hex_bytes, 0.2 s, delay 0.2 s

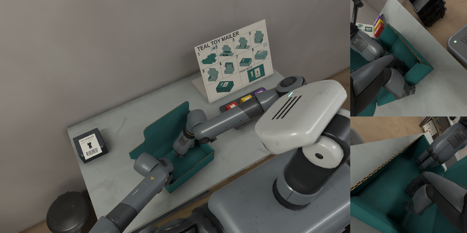R -22 1047 611, 7 94 35, -75 28 -60, 23, tips 16 27 123, 25 67 126, 6 66 125, -13 40 67. L -130 1041 485, -32 95 2, -76 -24 -60, 30, tips 17 -27 123, 26 -73 124, 6 -72 124, -13 -41 63. Base. Camera 1074, -5 79 61, 100 7 0

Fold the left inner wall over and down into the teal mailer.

800800800800800800ACB8008008008008008008008008008008008007FA8097F78457FC7F2BF98007EA8018018118088008178028008008008008007FD
